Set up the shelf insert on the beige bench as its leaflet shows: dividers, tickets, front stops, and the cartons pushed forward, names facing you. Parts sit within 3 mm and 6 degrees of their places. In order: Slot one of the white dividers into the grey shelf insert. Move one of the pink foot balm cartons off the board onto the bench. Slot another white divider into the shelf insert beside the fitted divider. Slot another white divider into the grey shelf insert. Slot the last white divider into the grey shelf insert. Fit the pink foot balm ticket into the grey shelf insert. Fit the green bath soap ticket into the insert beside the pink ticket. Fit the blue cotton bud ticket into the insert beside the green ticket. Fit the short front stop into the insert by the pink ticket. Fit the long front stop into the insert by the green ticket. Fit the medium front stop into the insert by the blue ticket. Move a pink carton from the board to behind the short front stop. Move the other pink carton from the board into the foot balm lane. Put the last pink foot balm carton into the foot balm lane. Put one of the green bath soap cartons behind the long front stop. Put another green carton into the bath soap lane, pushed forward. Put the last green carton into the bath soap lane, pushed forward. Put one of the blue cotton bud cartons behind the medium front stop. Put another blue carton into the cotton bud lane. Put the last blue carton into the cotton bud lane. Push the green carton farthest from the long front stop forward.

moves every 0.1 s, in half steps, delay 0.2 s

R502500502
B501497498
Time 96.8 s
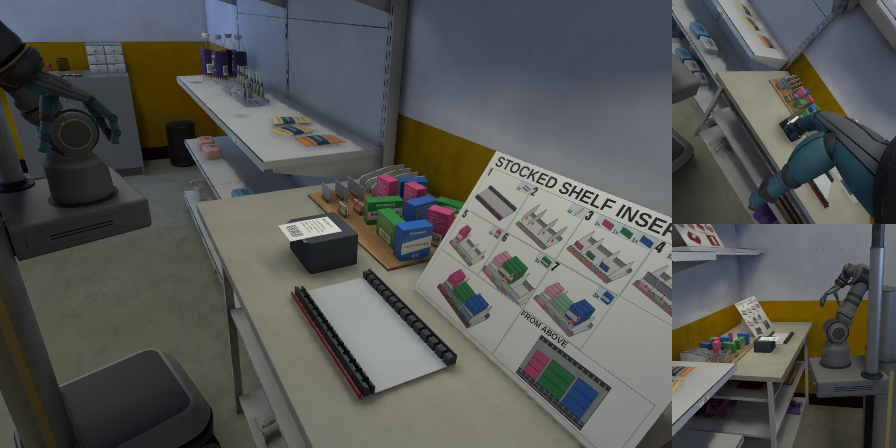C526 R398550425500600500576500564080t513490603i518589604m503590605e333510467

B504488494
B508476487
B511464480
B514453474
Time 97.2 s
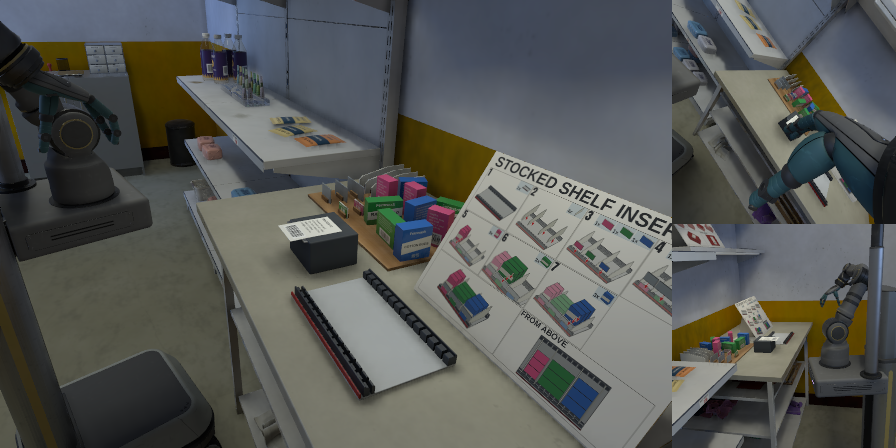C526 R401550422500600500577500563080t513490603i518589604m503590605e337510465

B516444470
B518438466
B519434464
B520432463
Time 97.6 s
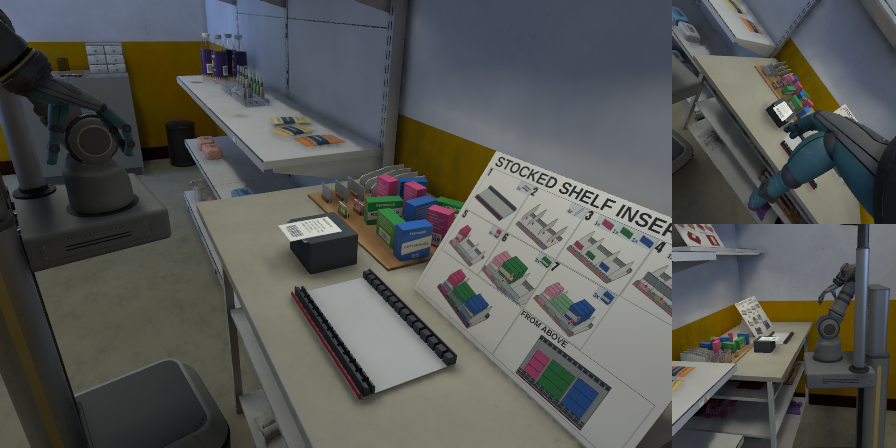C526 R414551405500600500582500557080t513490603i518589604m503590605e353510453

B520433464
B519437466
B517444469
B514452473
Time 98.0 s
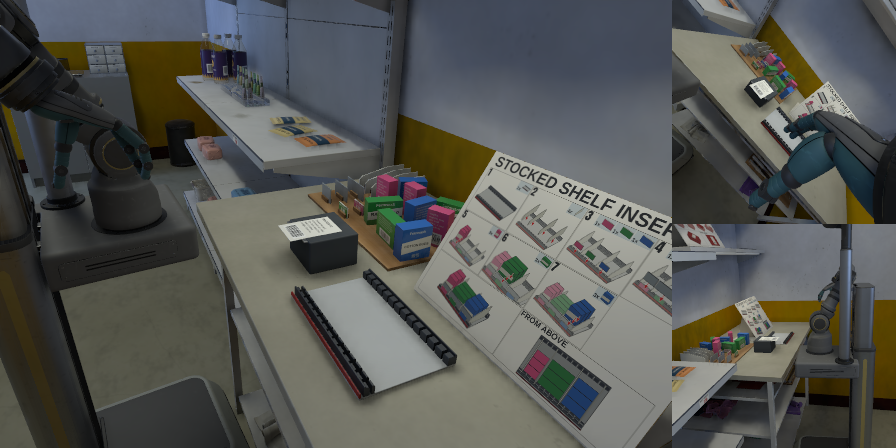C526 R428551382500600500588500548080t513490603i518589604m503590605e372510437

B511462479
B508474486
B505486493
hold
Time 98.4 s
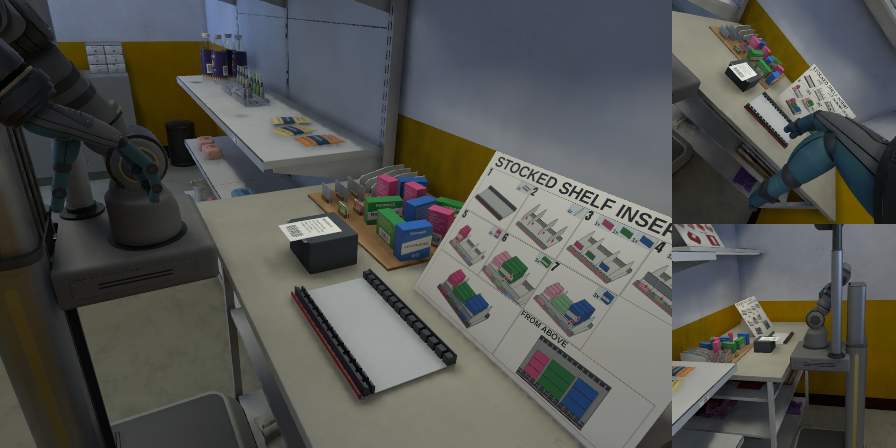C526 R435551367500600500590500543080t513490603i518589604m503590605e383510425

hold
R501498502
hold
hold
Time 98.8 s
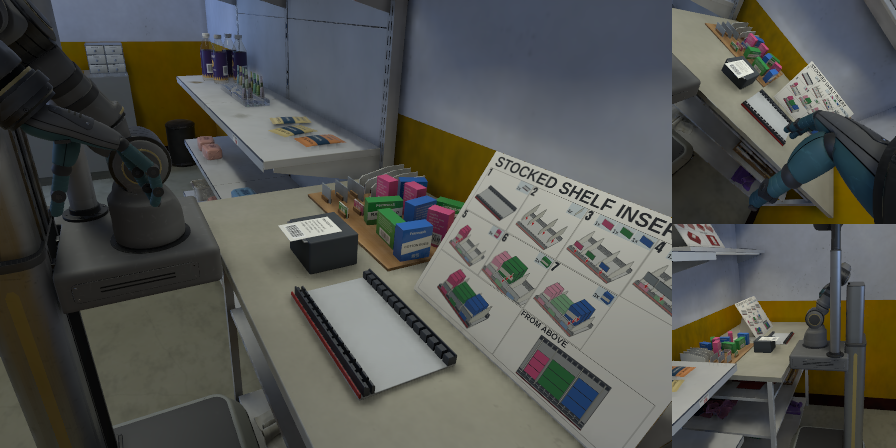C526 R436550367500600500591500542080t513490603i518589604m503590605e384510425

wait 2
E512502
E538506
E572511
E600515
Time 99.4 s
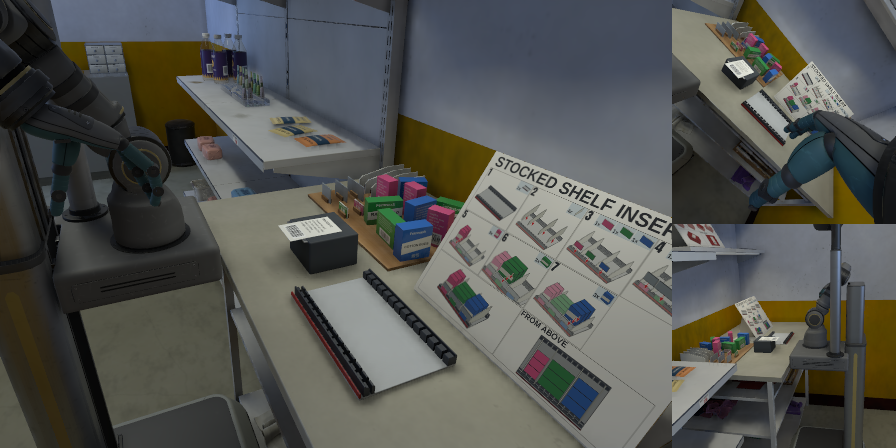C526 R436550367500600500591500542080t513490603i518589604m503590605e384510425

E610517
E599515
E569511
hold
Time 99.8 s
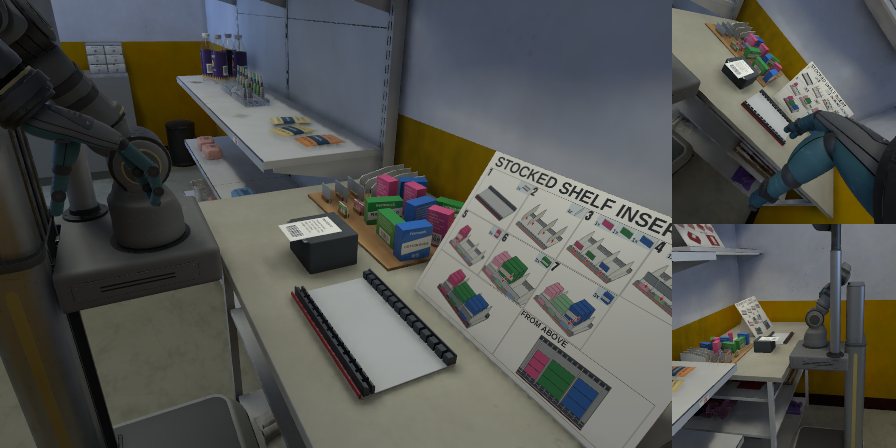C526 R436550367500600500591500542080t513490603i518589604m503590605e384510425

hold
hold
hold
hold
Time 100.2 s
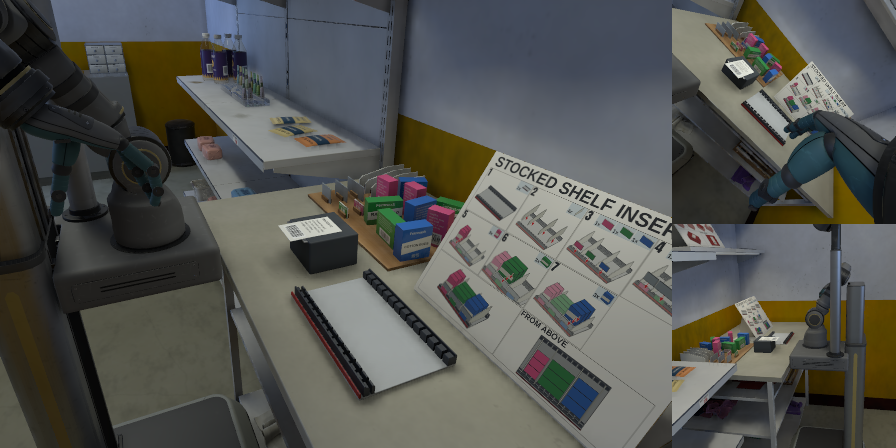C526 R436550367500600500591500542080t513490603i518589604m503590605e384510425

hold
R516498530494494499500
R529496556490488499500
R530496559490488501500e529466565
Re555462556
R510500516e579462543
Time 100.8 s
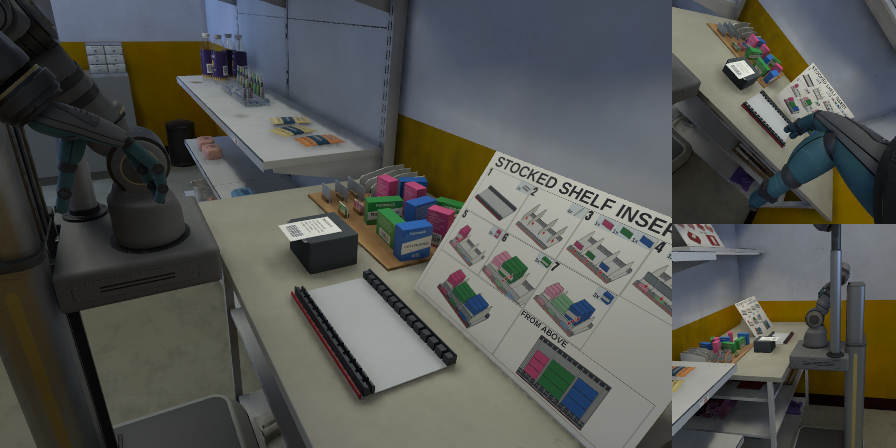C526 R438550371501600497589501545080t513490603i518589604m503590605e385507430

R505502505500498500500e588468534
Re591474527
Re586482522
Re572488516
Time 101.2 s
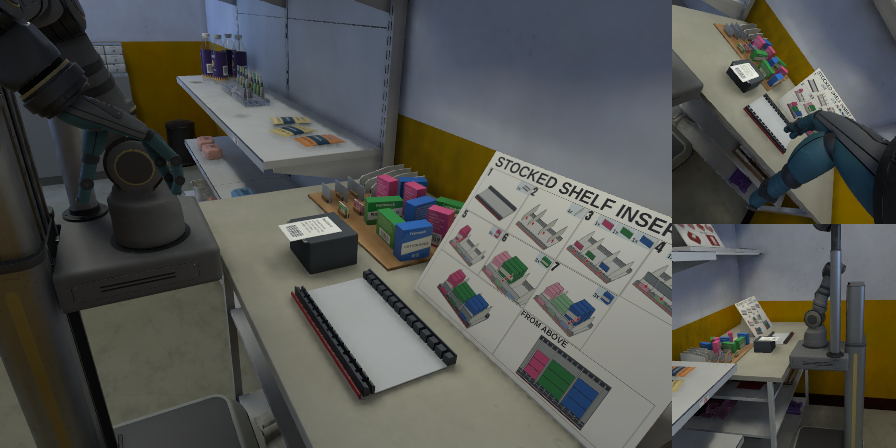C526 R439550374500600495588502548080t513490603i518589604m503590605e397502437

R507500511498498500500t500504501i500496501m500496500
R519504537494492499500t500510501i500490501m500490500e624496550
R532508563488486500500t500511501i500488501m500488500e653506576
R545512585484480500500t500513500i500488500m500488500e658522597
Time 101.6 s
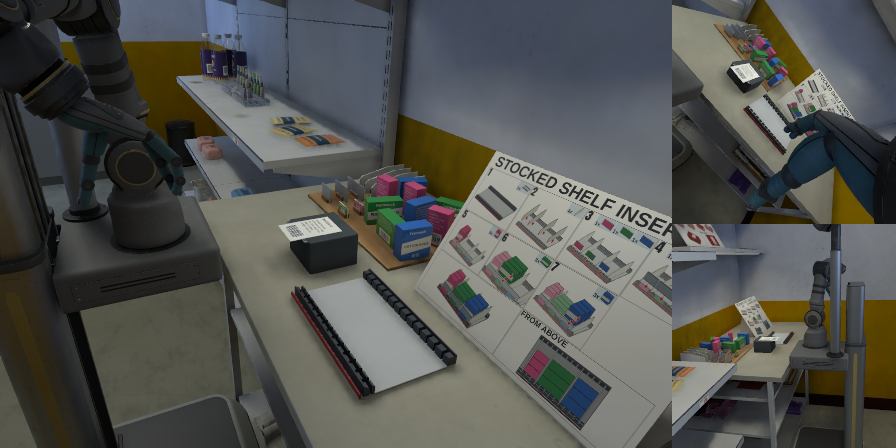C526 R440550375501600495588502548080t513491604i518587605m503588605e411500440

R556514609478476497500t500511500i500489500m500488500
R563520630476470497500t500512500i500489500m500488500
R571526645476466497500t500513500i500489500m500488500
R574528654476464497500t500512500i500489500m500488500
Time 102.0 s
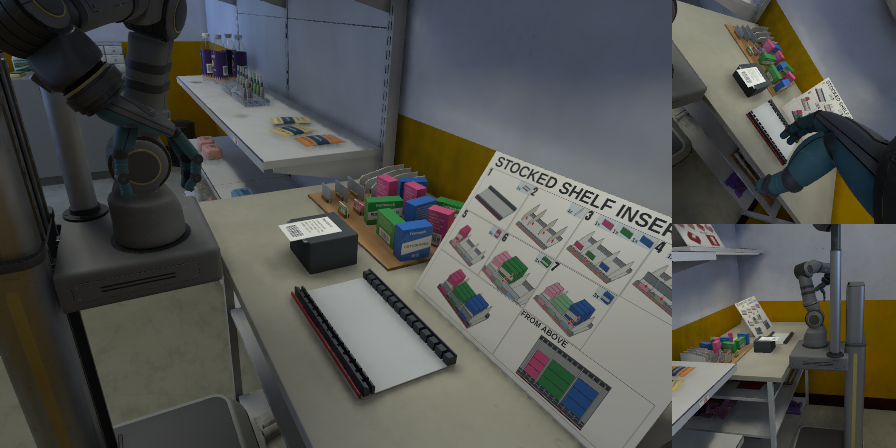C526 R446552387502599487582506556054t513506605i518572606m503573605e434505457

R573532656478464497500t500511500i500488500m500488500
R573534656480464495500t500510500i500489500m500489500e474584658
R573536656482462496500t500506500i500494500m500495500e435578647
R571538655484462496500t500504500i500496500m500496500e399566629
